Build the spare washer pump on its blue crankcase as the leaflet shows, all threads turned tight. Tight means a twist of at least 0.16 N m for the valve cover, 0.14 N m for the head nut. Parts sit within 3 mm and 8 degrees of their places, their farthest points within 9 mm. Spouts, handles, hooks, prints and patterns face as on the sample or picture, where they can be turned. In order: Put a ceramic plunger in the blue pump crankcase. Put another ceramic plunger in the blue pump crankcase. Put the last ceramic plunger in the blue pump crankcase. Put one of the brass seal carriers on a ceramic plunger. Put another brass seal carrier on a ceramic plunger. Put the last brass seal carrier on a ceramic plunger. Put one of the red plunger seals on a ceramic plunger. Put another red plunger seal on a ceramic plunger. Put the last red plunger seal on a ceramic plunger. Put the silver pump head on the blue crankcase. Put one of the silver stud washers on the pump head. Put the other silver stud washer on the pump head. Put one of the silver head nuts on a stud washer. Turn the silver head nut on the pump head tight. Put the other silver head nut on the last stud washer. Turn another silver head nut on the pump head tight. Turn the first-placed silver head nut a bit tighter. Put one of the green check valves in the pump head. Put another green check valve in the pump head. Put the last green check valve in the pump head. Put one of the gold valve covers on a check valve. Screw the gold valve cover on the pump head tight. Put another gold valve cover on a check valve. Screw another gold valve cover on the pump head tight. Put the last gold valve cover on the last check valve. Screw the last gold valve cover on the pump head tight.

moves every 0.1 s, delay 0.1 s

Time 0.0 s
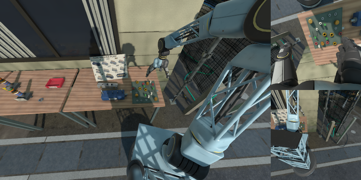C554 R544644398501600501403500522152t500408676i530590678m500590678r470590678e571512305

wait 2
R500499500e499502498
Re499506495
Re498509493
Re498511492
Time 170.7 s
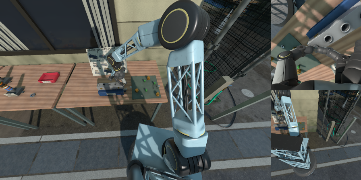C554 R459665391500600499439500580010t500481658i530619661m500515660r470619662e530528331

R502500501500551500500i500492506r500492506
R502500500500551500500i500492506r500492506
R502500500500551499500i500492505r500492505
R502500499500551499500i500492505r500492505
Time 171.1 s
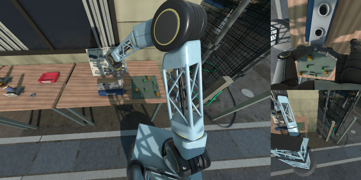C554 R459665391500600500507500600009t500482658i530609668m500514660r470609669e524526326

R502500499500551499500i500492505r500492505
R502500499500551499500i500492505r500492505
R502500499500551499500i500492504r500492505
R502500499500551499500i500492504r500494503
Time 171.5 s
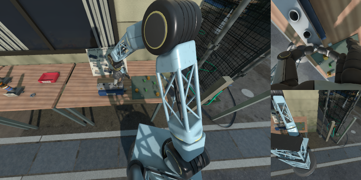C554 R459665391500600500571500570009t500482658i530600674m500514660r470600674e516525321

R502500498500551499500
R502500498500551499500
R502500498500551499500i500498501r500498501e486499489
R501500498500551499500
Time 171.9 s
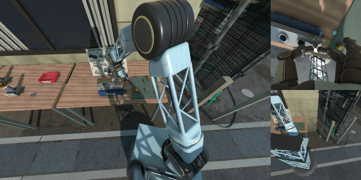C554 R459665391500600500599500515009t500481658i530596676m500514660r470597676e510524316

R501500498500550499500t500505498m500494497
R501500498500539499500t500502499m500497499r500500499
R501500498500524500500t500499500i500501500m500501500r500501499
R501500499500510500500
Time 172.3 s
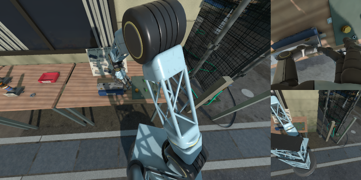C554 R459665390499600500591500459010t500481658i530596676m500514660r470596676e505524312

Rt500499500m500502500
Rt500499500m500502500r500501500
R500500500500500500500t500497500m500503500
Rt500496500m500504500
Rt500498500i500511494m500504500r500511494
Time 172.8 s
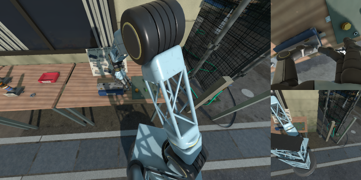C554 R459665390500600500591500458015t500479658i530596676m500517660r470597675e504524312

Ri500519488r500517490
R500500500500492500500i500520487r500519487
R500500500500474500500i500516489r500515489
R501500500500458500500i500511492r500511491
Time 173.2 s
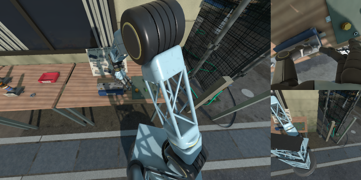C554 R459665390500600500594500465019t500477658i530615665m500520660r470615665e506524313

R501500501500451500500i500506495r500507494
R500499501500450501500i500503497r500504497
R499500501500450501500
R500499500500450501500i500504497
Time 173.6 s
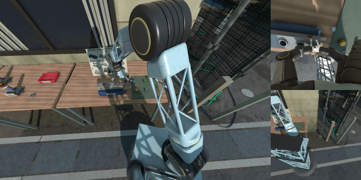C554 R459665391500600500592500540020t500477658i530621660m500520660r470625657e512524317

R500500500500450501500
R500500500500450501500i500503497
R500500500500450500500e519503514
R500500500500450500500
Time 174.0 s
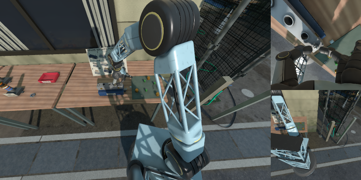C554 R459665391500600500551500586020t500477658i530625657m500520660r470624657e519525322

R500500500500450501500
R499500500500450501500r500500499
R499499500500450500500
R499499500500450500500r500501499
